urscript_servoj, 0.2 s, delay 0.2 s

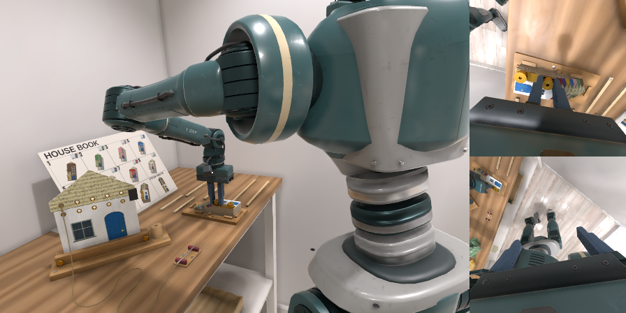R joints -16 142 65 120 -30 89 -112, 251 -131 477, 0 0 -100, 0 -100 0, 110. L joints 82 39 -109 95 -99 67 17, 457 186 61, 0 1 -100, 68 74 0, 20. Torso joints 476. Base. Camera -331 387 438, 91 -31 -27, -34 -94 -5
servoj([-0.2753, 2.4802, 1.1274, 2.0995, -0.5230, 1.5466, -1.9590]) # right
rq_move(0) # right
servoj([1.4280, 0.6837, -1.8967, 1.6639, -1.7341, 1.1756, 0.2883]) # left
rq_move(210) # left
set_torso([0.476])
set_base([0.000, 0.000, 0.0000])

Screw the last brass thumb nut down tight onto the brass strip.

servoj([-0.2752, 2.4790, 1.1274, 2.1000, -0.5231, 1.5469, -1.9590]) # right
servoj([1.4442, 0.6797, -1.9203, 1.6689, -1.7281, 1.1616, -0.5543]) # left
rq_move(232) # left
set_base([0.000, 0.000, 0.0001])
